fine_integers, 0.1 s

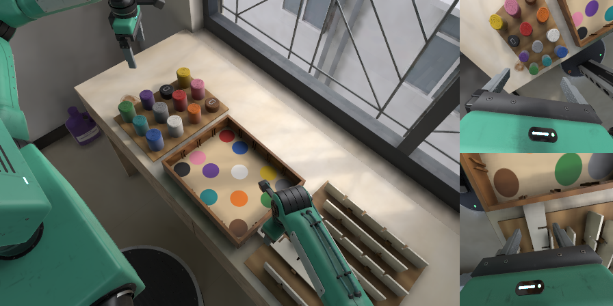R 490 -240 80, 0 1 -100, 100 0 0, 68. L 504 379 325, 0 -1 -100, -71 -71 1, 110. Base. Camera 191 -337 935, 38 38 -85, 73 -68 2
49017,-23966,8023,-22216,-22144,-75,6806,50397,37876,32534,28959,-11990,18,11000,0,0,0

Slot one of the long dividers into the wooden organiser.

49069,-24047,5677,-22277,-22207,-49,6806,50405,37880,32531,28962,-11991,13,11000,-1,-3,-3
